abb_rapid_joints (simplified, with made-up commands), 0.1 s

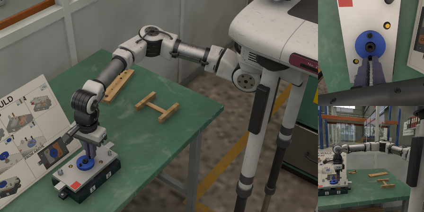R joints -14 99 -96 88 -81 84 -1, 542 484 889, 1 1 -100, 98 22 1, 8. Torso joints 604. Base. Camera -254 1119 1935, 48 -60 -64, -78 -62 0
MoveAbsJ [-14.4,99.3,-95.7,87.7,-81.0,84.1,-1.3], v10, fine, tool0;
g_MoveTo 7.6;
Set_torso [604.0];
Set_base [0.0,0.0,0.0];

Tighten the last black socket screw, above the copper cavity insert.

MoveAbsJ [-14.6,100.4,-96.8,88.2,-80.1,83.1,28.2], v50, fine, tool0;
g_MoveTo 0.4;
Set_base [-0.1,-0.1,0.0];
